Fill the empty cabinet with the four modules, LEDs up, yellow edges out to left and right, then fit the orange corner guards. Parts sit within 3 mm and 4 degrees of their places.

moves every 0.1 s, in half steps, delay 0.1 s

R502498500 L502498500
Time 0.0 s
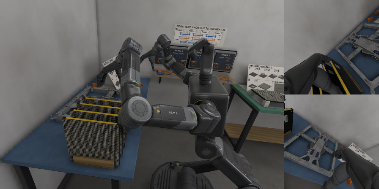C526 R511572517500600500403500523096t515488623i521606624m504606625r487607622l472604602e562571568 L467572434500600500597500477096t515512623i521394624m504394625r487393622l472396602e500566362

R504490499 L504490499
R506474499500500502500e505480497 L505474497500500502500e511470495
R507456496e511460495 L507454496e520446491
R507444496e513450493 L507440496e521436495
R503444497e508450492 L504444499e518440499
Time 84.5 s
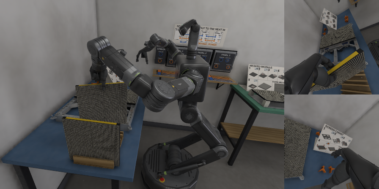C526 R505576584500600500419500559094t514493624i524601626m506602626r490540566l478539559e569546633 L456574429506599486540484410010t515466624i523442626m505442625r490457556l478458551e520557381

L490494532498462500500e497492504
L490494530498462500500
L490496530498460498500
L490492530498460498500
L490494530498462498500
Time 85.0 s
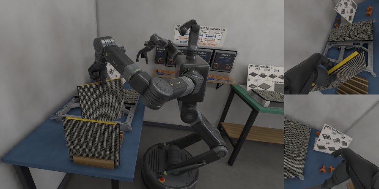C526 R505576584500600500419500559094t514493624i524601626m506602626r490540566l478539559e569546633 L453574437512598487569483430010t515466624i523442626m505442625r490457556l478458551e518555384

L490494530498462496500
L492494529496462497500
L490494530496462497500
L490494530498462496500
L490494530497462494500
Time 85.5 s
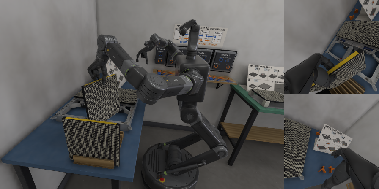C526 R505576584500600500419500559094t514493624i524601626m506602626r490540566l478539559e569546633 L450574445519598490588479458010t515466624i523442626m505442625r490457556l478458551e513553390

L491494527497462494500
L492494529497462492500e478480531
L489494528497462492500e480478535
L489494528499462492500
L489494528499462492500
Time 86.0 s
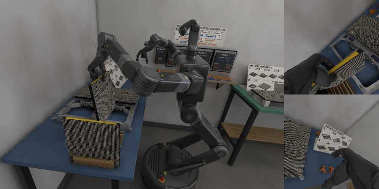C526 R505576584500600500419500559094t514493624i524601626m506602626r490540566l478539559e569546633 L447574453527596497596472491010t515466624i523442626m505442625r490457556l478458551e507548398

L489494528499462490500
L489494526501462490500
L491496525503464490500
L493496523503464490500
L496500519502464488500
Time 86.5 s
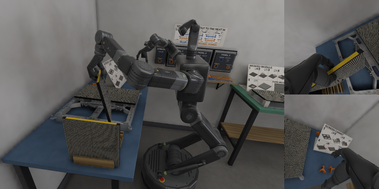C526 R505576584500600500419500559094t514493624i524601626m506602626r490540566l478539559e569546633 L444574460535593508591464523010t515467624i523442626m505442625r490457556l478458551e501546409

L502504514504464487500
Re500500500 L509508509506464487500e499490508
L512510502507464489500e504482501
L514510500507462489500e507488495
L514514500508464487500e505494495
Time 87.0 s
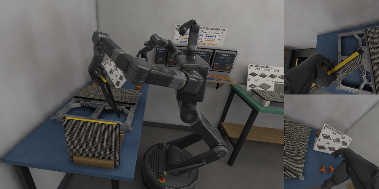C526 R505577584500600500419501559094t514493624i524601626m506602626r490540566l478539559e569546633 L446577464539589525574454549010t515467624i523442626m505442625r490457556l478458551e501544411

L514514500510464487500e507496491
L514514500513464488500
L516512500513464488500
L516512500513466488500
L516512500515466490500
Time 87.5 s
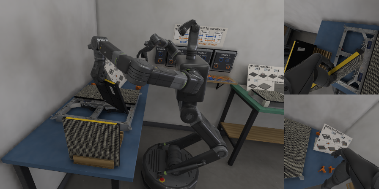C526 R505576584500600500419501559094t514493624i524601626m506602626r490540566l478539559e569546633 L449582465536582545550442565010t515467624i523442626m505442625r490457556l478458551e502546407

L516514502517466492500
L516514500517466492500
L516512500519466492500
L516512500519466492500
L518512502519468494500
